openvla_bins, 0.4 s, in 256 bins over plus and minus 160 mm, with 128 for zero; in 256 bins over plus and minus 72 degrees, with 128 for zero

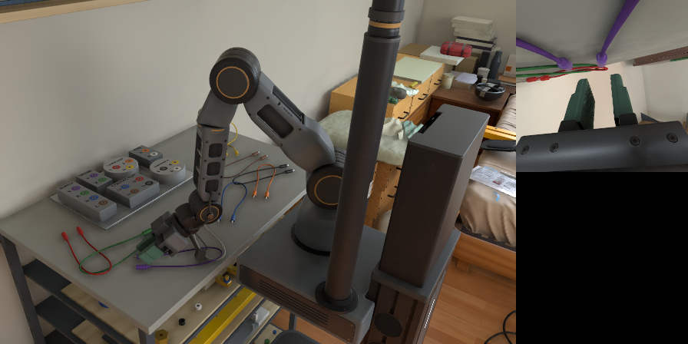R -276 198 1078, -79 62 3, 35 48 -80, 23. Base. Camera 772, 4 -86 -50

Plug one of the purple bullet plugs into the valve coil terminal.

125 136 131 127 127 129 63 128 128 128
